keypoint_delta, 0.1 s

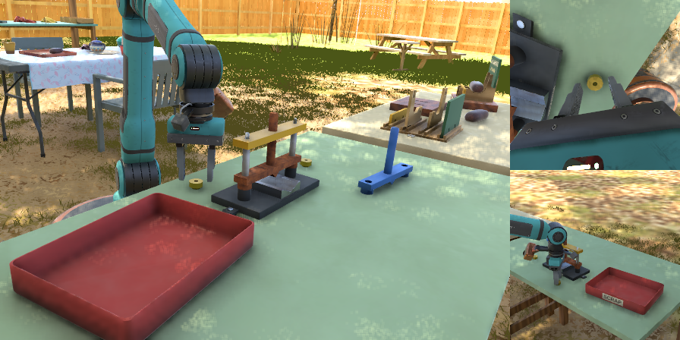R -105 341 876, 0 100 0, -100 0 2, 48. Base. Camera 372, 2 35 94, 100 -6 0

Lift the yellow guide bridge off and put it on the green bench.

R508440500503500492496500509
